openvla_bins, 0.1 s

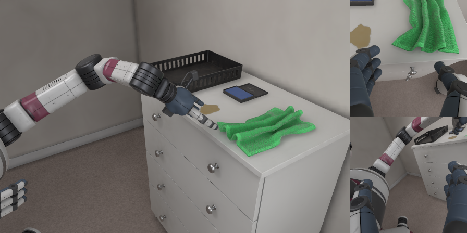R -385 132 613, 23 -44 87, 94 34 -8, 126, tips 0 -75 145, 23 74 147, 0 74 147, -23 74 147. L 87 0 922, 70 42 58, 39 46 -80, 96, tips 0 56 146, 23 -57 147, 0 -57 147, -23 -57 147. Camera 726, -2 -86 -51

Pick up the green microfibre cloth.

128 128 128 128 128 128 255 128 128 128 128 128 128 128 128 128 128 128 128 145 128 124 128 129 129 213 128 128 128 128 128 128 128 128 128 128 128 128
